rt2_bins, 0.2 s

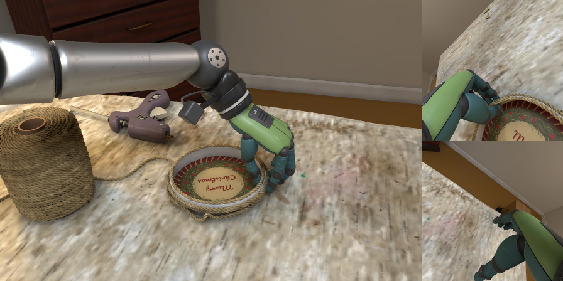R 625 -219 204, 0 0 -100, 100 0 0, 96, tips 15 -12 123, 21 106 124, 4 106 125, -13 107 122, -28 104 102. L 606 -2 24, 0 0 -100, -6 100 0, 5, tips 15 -35 125, 21 -55 126, 4 -55 125, -13 -50 122, -28 -51 110. Camera 117 -152 454, 74 38 -56, 42 -90 -5

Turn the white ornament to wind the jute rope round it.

0 128 128 128 128 128 128 0 128 128 128 128 128 128 128 128 128 128 128 128 128 128 128 142 133 127 128 128 174 255 128 129 129 128 129 128 128 128 128 128 128 128 128 128 128
